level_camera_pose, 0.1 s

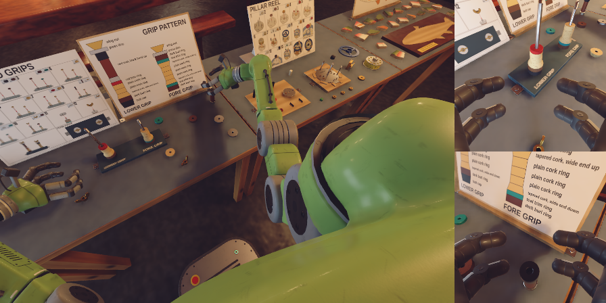R -83 541 699, -80 49 34, 39 0 92, 48, tips 18 -32 131, 18 32 130, -18 33 131, -18 -32 130. L -497 541 263, 28 50 82, 95 0 -32, 57, tips 18 36 137, 18 -36 137, -18 -37 138, -18 37 138. Base. Camera 1450, 0 85 53, 100 0 0
R479635425420549534539500592048t500500500i500500500m500500500r500500500 L376635316528550582595500468057t500500500i500500500m500500500r500500500 B500500500

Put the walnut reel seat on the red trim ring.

R479638425421550535540500592048 Lm500499500
